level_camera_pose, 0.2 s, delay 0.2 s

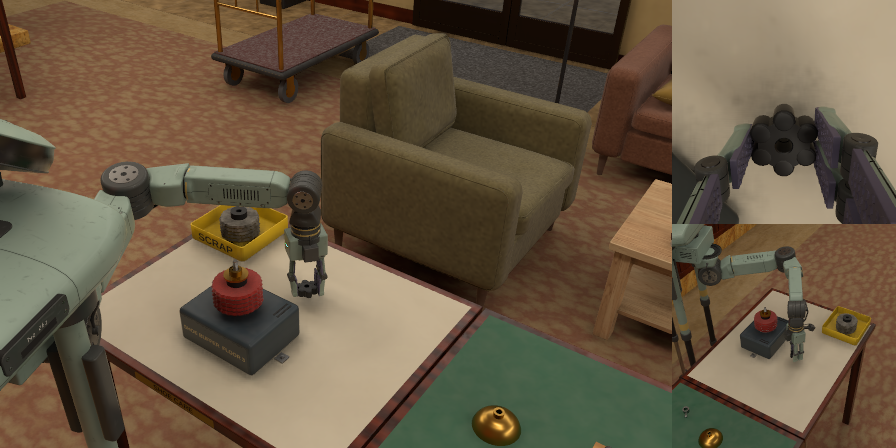R -59 1002 1261, 0 100 0, 96 0 29, 43. Base. Camera 1047, 0 55 83, 100 -1 0
R485750565500600500596500529043 B500500500

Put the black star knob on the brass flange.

R482729563500600500593500537034
